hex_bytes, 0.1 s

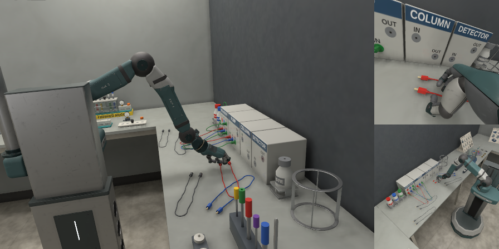R 110 566 1133, 14 91 40, 94 0 -33, 14, tips 17 27 106, 17 68 108, 6 43 74. Base. Camera 588, -2 30 95, 100 8 0

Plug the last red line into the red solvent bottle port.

85E7ED85B8157FC7C8D92800800800800800800800800800800800800
